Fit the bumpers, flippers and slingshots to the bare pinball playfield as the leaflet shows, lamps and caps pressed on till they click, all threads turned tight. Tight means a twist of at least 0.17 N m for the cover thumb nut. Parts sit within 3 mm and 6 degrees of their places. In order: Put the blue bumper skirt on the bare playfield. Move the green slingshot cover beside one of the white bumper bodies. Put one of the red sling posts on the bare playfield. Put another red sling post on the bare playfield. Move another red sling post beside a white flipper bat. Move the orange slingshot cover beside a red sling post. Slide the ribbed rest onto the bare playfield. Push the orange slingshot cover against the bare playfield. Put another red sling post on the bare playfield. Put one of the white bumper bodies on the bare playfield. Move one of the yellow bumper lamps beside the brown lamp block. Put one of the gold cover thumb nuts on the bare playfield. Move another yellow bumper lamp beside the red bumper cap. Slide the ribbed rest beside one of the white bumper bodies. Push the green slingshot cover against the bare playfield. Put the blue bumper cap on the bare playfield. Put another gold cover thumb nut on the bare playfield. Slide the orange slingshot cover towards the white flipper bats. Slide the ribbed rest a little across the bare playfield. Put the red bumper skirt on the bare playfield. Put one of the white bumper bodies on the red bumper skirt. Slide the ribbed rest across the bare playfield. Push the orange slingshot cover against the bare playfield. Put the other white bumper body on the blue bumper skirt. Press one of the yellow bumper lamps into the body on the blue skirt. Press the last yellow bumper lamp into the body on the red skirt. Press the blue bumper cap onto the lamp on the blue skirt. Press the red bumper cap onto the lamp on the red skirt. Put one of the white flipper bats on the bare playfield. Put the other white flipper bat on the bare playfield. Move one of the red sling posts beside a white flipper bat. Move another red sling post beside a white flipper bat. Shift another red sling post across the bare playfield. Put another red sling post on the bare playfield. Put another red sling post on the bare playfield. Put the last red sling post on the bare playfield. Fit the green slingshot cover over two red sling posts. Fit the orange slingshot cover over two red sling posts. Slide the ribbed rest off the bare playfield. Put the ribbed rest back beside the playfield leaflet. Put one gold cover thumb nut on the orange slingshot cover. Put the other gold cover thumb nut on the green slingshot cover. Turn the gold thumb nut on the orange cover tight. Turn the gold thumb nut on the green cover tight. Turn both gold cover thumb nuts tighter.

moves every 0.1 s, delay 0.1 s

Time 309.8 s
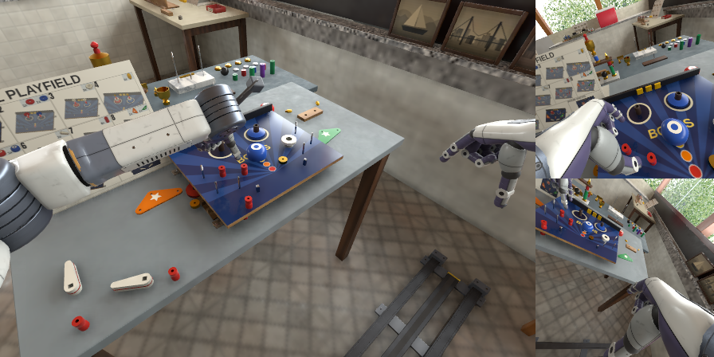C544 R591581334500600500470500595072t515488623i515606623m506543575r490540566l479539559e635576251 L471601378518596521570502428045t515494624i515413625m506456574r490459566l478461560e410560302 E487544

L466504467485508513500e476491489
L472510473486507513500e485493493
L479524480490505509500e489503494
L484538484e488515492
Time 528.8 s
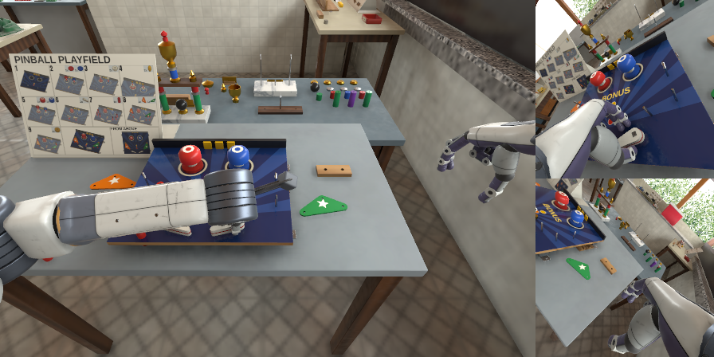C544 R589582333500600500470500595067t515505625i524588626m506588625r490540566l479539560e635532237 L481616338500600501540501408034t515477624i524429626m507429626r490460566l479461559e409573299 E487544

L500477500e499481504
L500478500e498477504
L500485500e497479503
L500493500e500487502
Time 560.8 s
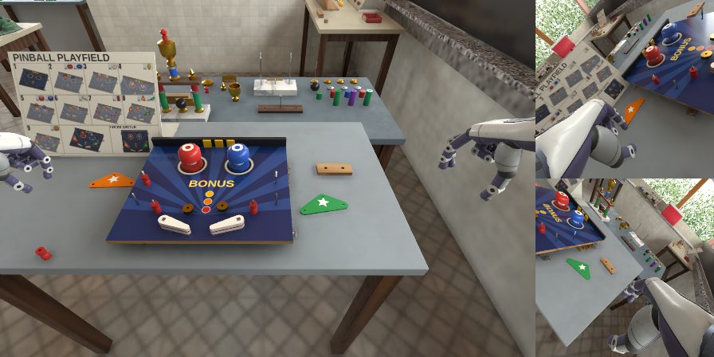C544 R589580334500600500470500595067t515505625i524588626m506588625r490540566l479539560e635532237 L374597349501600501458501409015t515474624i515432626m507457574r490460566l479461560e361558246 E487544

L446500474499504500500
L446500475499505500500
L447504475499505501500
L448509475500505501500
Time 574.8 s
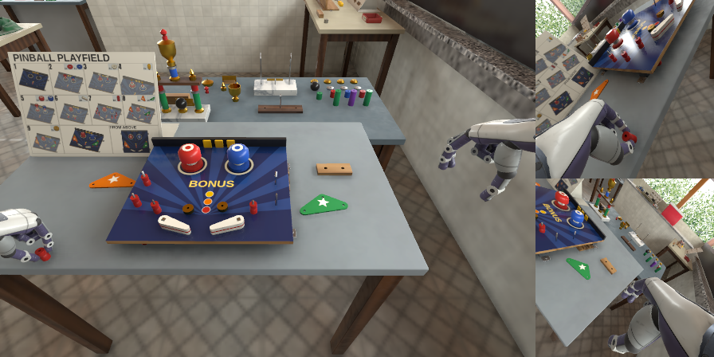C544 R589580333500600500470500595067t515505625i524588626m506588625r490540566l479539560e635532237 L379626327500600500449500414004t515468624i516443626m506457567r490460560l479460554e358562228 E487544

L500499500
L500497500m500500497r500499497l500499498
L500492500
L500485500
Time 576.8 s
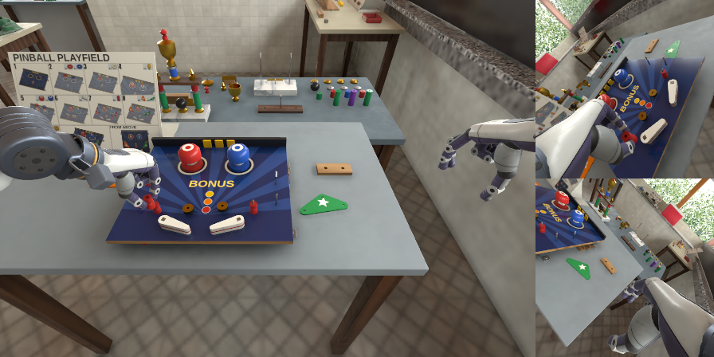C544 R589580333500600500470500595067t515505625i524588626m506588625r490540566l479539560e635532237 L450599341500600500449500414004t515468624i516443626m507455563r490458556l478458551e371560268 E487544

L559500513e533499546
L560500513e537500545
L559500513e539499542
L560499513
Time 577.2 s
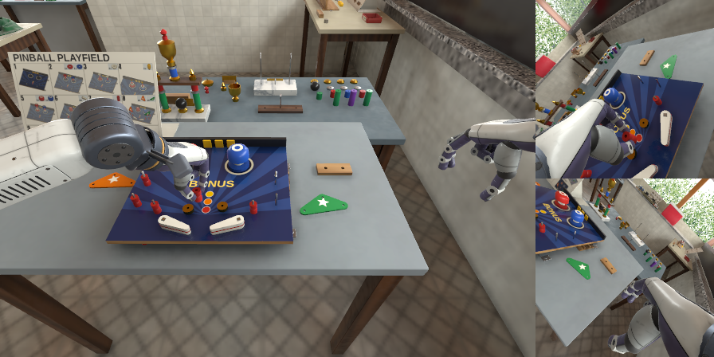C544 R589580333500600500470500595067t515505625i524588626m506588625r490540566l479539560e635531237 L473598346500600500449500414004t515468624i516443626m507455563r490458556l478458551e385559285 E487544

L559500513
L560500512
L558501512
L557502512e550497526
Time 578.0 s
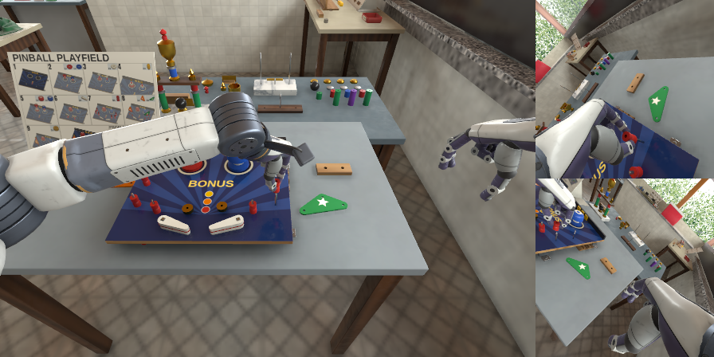C544 R589580333500600500470500595067t515505625i524588626m506588625r490540566l479539560e635532237 L506603353500600500449500414004t515468624i516443626m507455563r490458556l478458551e415561303 E487544

hold
hold
hold
L499500501502500498500
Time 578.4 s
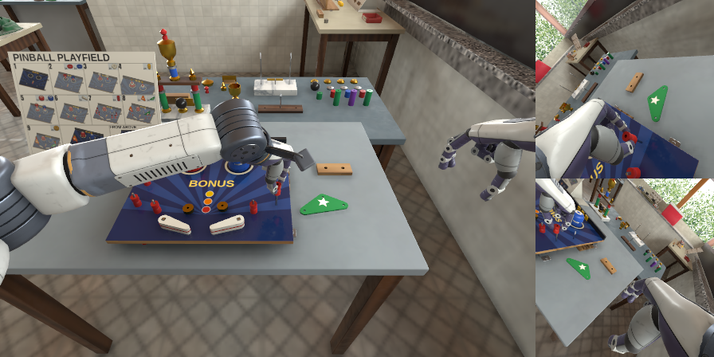C544 R589580333500600500470500595067t515505625i524588626m506588625r490540566l479539560e635532237 L506603353500600500449500414004t515468624i516443626m507455563r490458556l478458551e415561303 E487544

L498500502503500497500
L498501502503500497500
hold
L500503501
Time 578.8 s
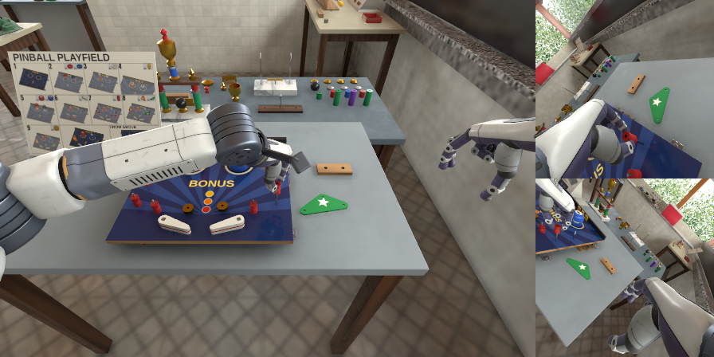C544 R589580333500600500470500595067t515505625i524588626m506588625r490540566l479539560e635532237 L506603353503600503449504414004t515468624i516443626m507455563r490458556l478458551e413563303 E487544

L500505501
L500508500
L500509500
L500512500
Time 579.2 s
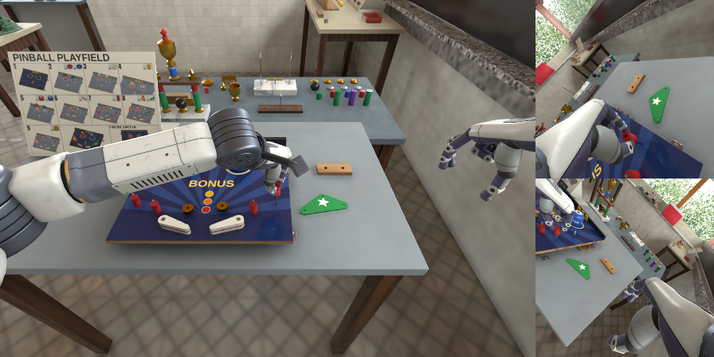C544 R589580333500600500470500595067t515505625i524588626m506588625r490540566l479539560e635532237 L506607353503600503449504414004t515468624i516443626m507455563r490458556l478458551e413564302 E487544

L500515500
L500517500
L500517500
L500513500
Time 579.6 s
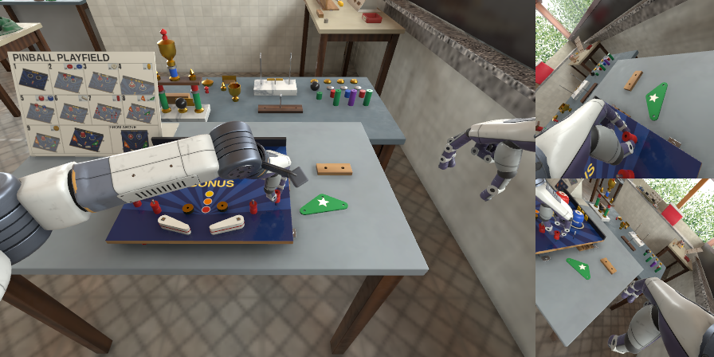C544 R589580333500600500470500595067t515505625i524588626m506588625r490540566l479539560e635532237 L506612353503600503449504414004t515468624i516443626m507455563r490458556l478458551e413568302 E487544

L500509500t502485496r499499499
hold
hold
L500500500
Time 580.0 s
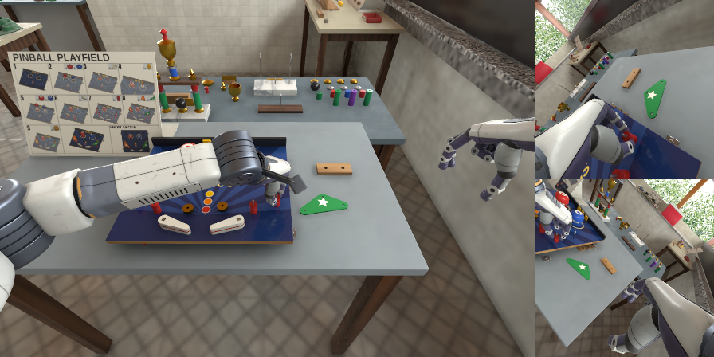C544 R589580333500600500470500595067t515505625i524588626m506588625r490540566l479539560e635532237 L506614353503600503449504414004t516468624i516443626m507455563r489457556l478458551e414569302 E487544

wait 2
Lt501493498i501508498
Lt500501500i500501500
Lt500502500i500498500
Lt500504500i500496499
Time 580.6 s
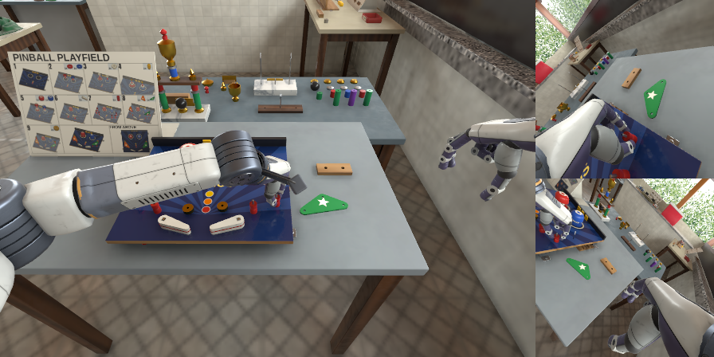C544 R589580333500600500470500595067t515505625i524588626m506588625r490540566l479539560e635532237 L506614353503600503449504414007t516470625i516441626m507455563r489457556l478458551e414569302 E487544

Lt500508500i499489499m500500502r500501502l500501501
Lm500501505r501503503l501502504
Lt499502500i499494500m500501504r500502506l500501503
Li500499500m500501507r500501504l501502505
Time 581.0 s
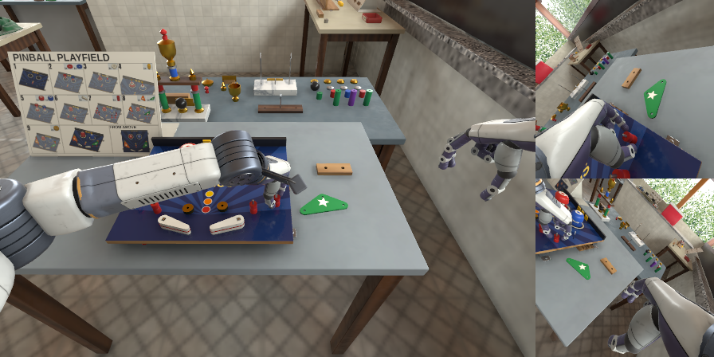C544 R589580333500600500470500595067t515505625i524588626m506588625r490540566l479539560e635532237 L506614353503600503449504414018t515477625i515431625m507456567r490460559l478459554e414569302 E487544

Li500501500l500500503
Lt500499500m500500505r500500502l500500503
L500496500t500499500r500500502l500500502
L500490500m500499502r500500502
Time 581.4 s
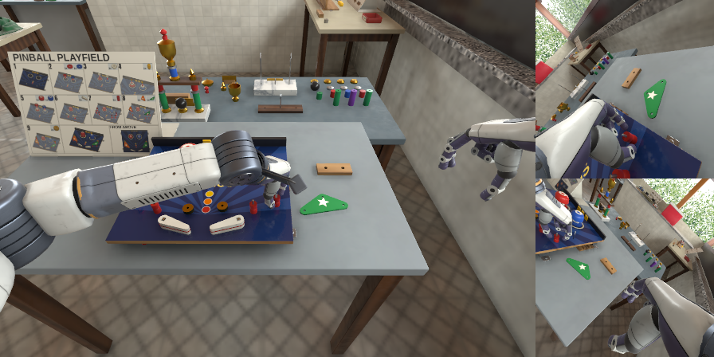C544 R589580333500600500470500595067t515505625i524588626m506588625r490540566l479539560e635532237 L506614353503600503449504414016t515475625i515432625m507457573r490460563l478460558e414569302 E487544

L500478500r500500502
L500466500r500500502l501500501e499478503
L500462500r500500502
L500469500
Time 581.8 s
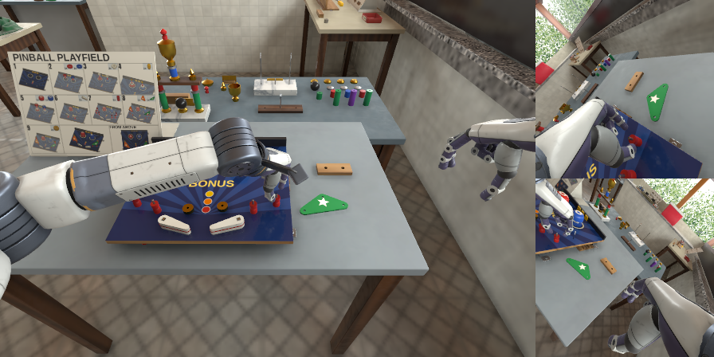C544 R589580333500600500470500595067t515505625i524588626m506588625r490540566l479539560e635532237 L506605353503600503449505414016t515474624i515432625m507456574r490460565l478460559e413562303 E487544

L500482500l500501501
hold
L500498500
hold
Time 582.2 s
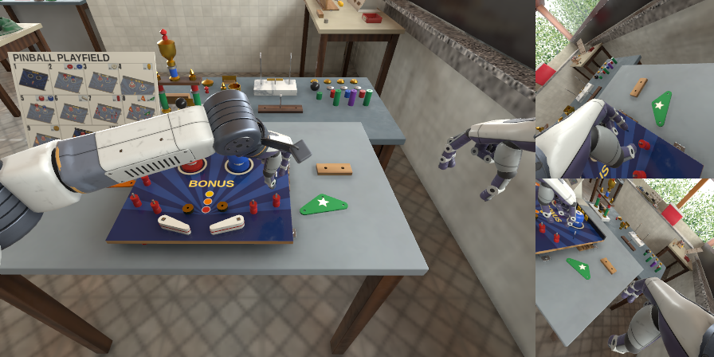C544 R589580333500600500470500595067t515505625i524588626m506588625r490540566l479539560e635532237 L506598353503600503449504414016t515474625i515432625m507456574r490460566l478461560e414560303 E487544

hold
B501503502
B503512507
B506526514
B509540522
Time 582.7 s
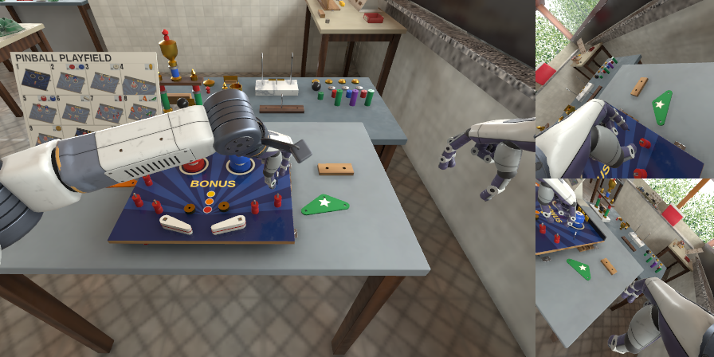C544 R588581334499600500470500595067t515505625i524588626m506588625r490540566l479539560e631532238 L506598353503600503449504414016t515474625i515432625m507456574r490460566l478461560e410560302 E487544

B513550528
B516558533
B518562536
B519562536
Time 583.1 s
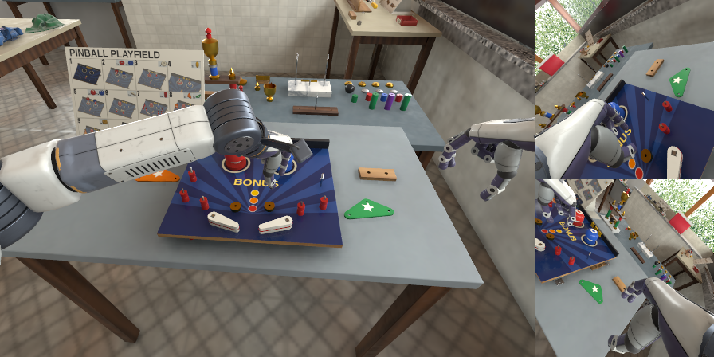C544 R589580333500600500470500595067t515505625i524588626m506588625r490540566l479539560e631532239 L506598353503600503449504414016t515474625i515432625m507456574r490460566l478461560e409560302 E487544

B520558534
B520552530
B518543526
B513532520
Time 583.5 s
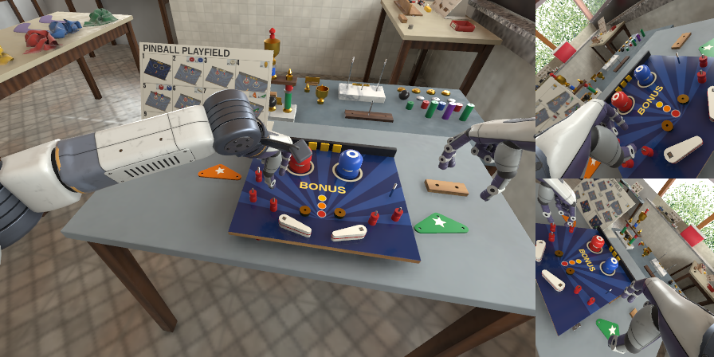C544 R589580333500600500470500595067t515505625i524588626m506588625r490540566l479539560e633532239 L506598353504600503449505414016t515474625i515432625m507456574r490460566l478461560e411560303 E487544

B508519513
B504507505
hold
hold
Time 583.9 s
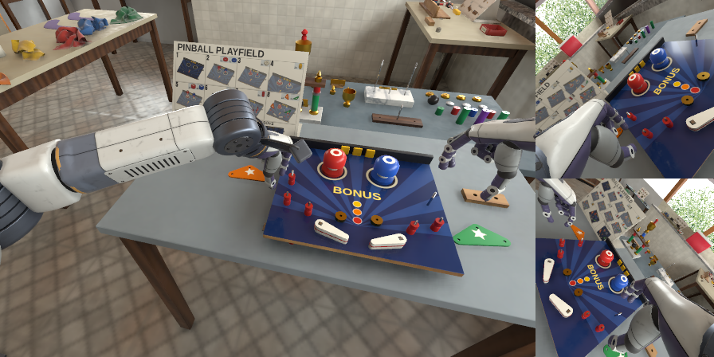C544 R589580333501600500470500595067t515505625i524588626m506588625r490540566l479539560e636532237 L506598353504600503449505414016t515474625i515432625m507456574r490460566l478461560e414560303 E487544

hold
hold
hold
hold
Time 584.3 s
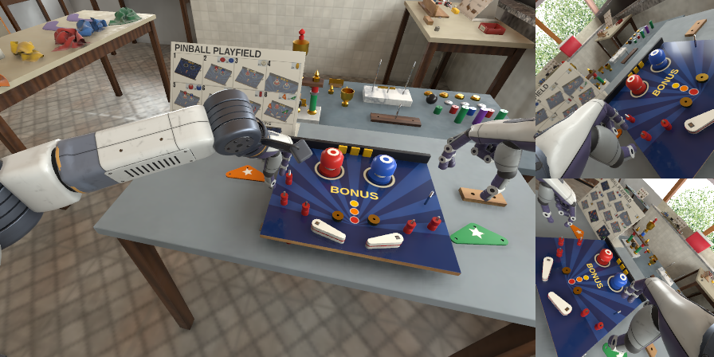C544 R589580333500600500470500595067t515505625i524588626m506588625r490540566l479539560e635532237 L506598353503600503449505414016t515474625i515432625m507456574r490460566l478461560e414560303 E487544

hold
L500500500
hold
hold
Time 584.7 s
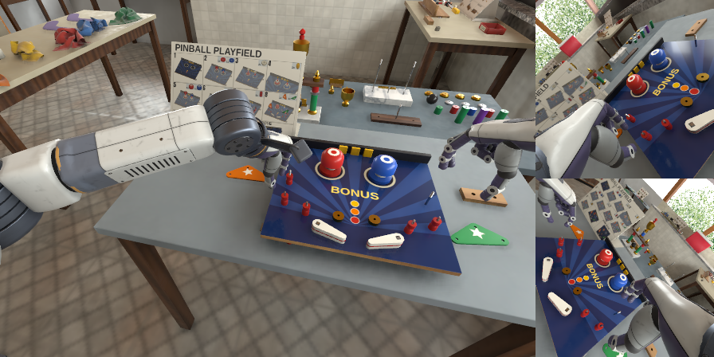C544 R589580333500600500470500595067t515505625i524588626m506588625r490540566l479539560e635532237 L506598353503600503449504414016t515474625i515432625m507456574r490460566l478461560e413560303 E487544

hold
L500501500502501501500
L498504500505504503500
L495507500510508505500
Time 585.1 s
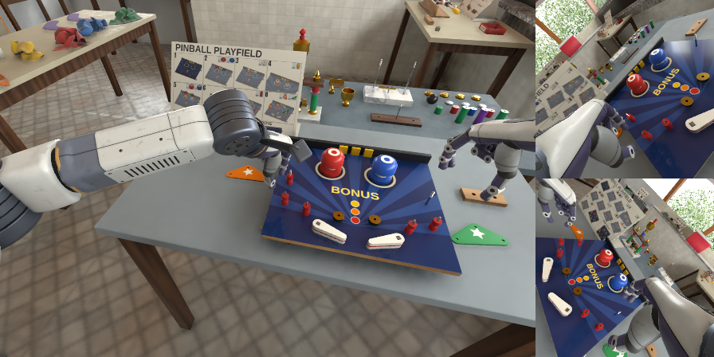C544 R589580333500600500470500595067t515505625i524588626m506588625r490540566l479539560e635532237 L505599354502600506447506415016t515474625i515432625m507456574r490460566l478461560e413560303 E487544

L492510499515512508500e488510494
L492512497520516510500
L492513493524520512500
L494512488527524514500e479514488
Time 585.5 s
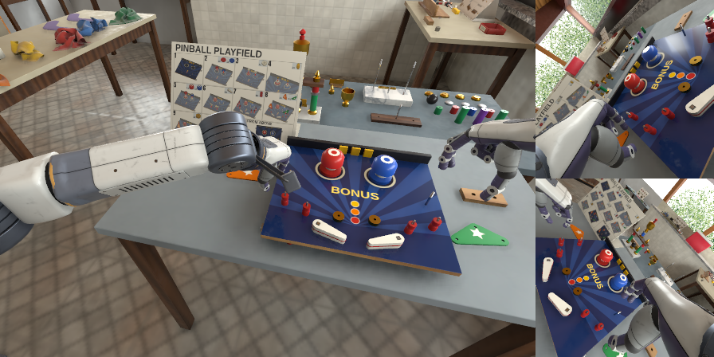C544 R589581333500600500470500595067t515505625i524588626m506588625r490540566l479539560e635532237 L503602354494596527433516428016t515474625i515432625m507456574r490460566l478461560e408564300 E487544

L497510482529527515500e478517486
L500507474531529515500
L503503467532529514500
L506500459532530513500
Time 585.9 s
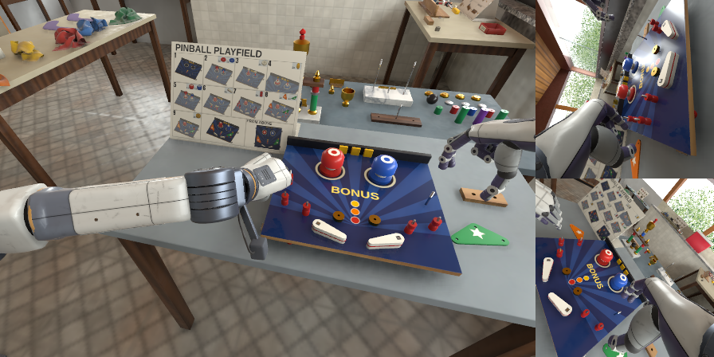C544 R589580333500600500470500595067t515505625i524588626m506588625r490540566l479539560e635532237 L502605346496572569407522472016t515474625i515432625m507456574r490460566l478461560e399569294 E487544

L508496454531529512500
L508493451529527510500
L508491450527524508500
L507490453524521506500
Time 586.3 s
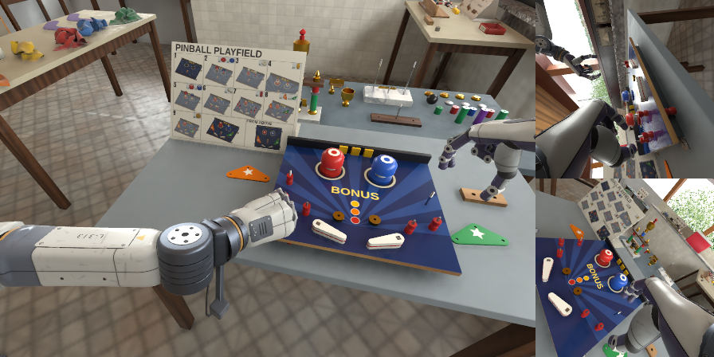C544 R589580333500600500470500595067t515505625i524588626m506588625r490540566l479539560e635532237 L505602330516543589401513511016t515474625i515432625m507456574r490460566l478461560e391574288 E487544

L506490458521517505500
L504491467516513503500
L503492476511509502500
L502495487506505501500
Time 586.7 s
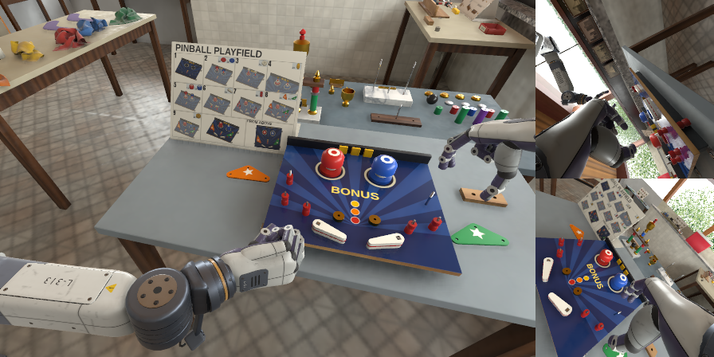C544 R589580333500600500470500595067t515505625i524588626m506588625r490540566l479539560e635532237 L508597315534520592406501534016t515474625i515432625m507456574r490460566l478461560e387576283 E487544

L501498495502502500500
hold
hold
L500508503500500500500t500501500i500499500
